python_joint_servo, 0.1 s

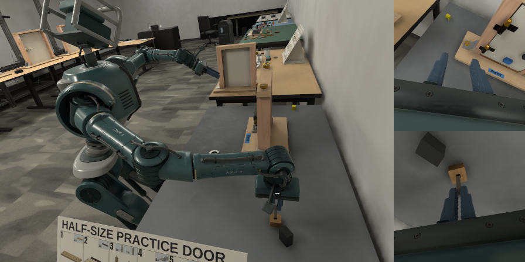R joints 68 47 -69 48 90 -80 107, 575 -421 817, 8 23 -97, -94 34 0, 7. L joints 106 78 -104 125 50 -51 57, 524 305 1031, 82 -8 -57, -10 -100 1, 39. Torso joints 356. Base. Camera 384 -916 1378, -1 88 -48, 99 -7 -14
right.servo_j([1.191, 0.824, -1.196, 0.838, 1.563, -1.393, 1.866])
right.gripper.move(0.007)
left.servo_j([1.848, 1.353, -1.809, 2.177, 0.880, -0.897, 1.002])
left.gripper.move(0.039)
torso.move(0.356)
base.move(0.000, 0.000, 0.000)

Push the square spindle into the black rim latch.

right.servo_j([1.258, 0.854, -1.240, 0.881, 1.594, -1.432, 1.897])
right.gripper.move(0.000)
left.servo_j([1.850, 1.353, -1.808, 2.177, 0.883, -0.899, 0.999])
torso.move(0.355)
